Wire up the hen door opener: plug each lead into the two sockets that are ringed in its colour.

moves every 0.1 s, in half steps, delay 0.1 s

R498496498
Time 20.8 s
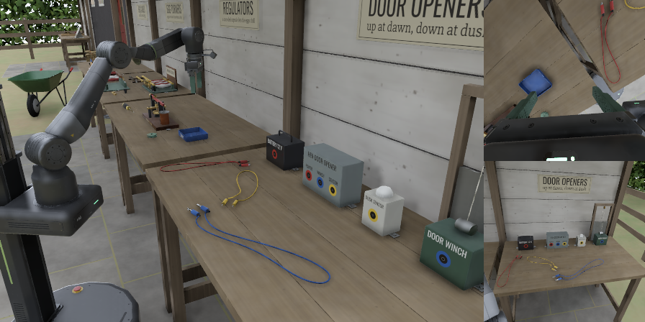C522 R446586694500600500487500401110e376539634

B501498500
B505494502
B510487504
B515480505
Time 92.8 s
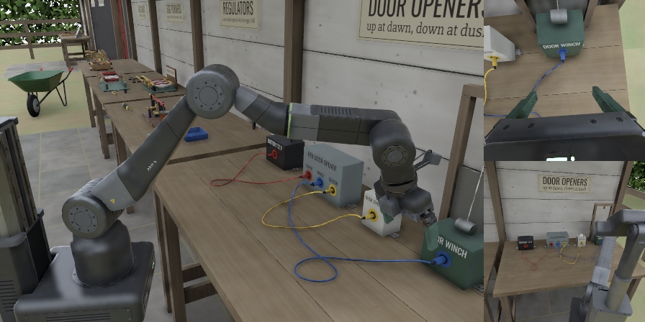C522 R588616435534593516543500410110e482539455

hold
hold
hold
hold
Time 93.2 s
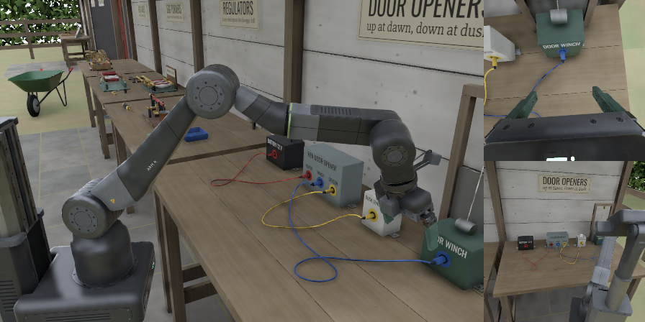C522 R588616435534593516543500410110e482539455

done
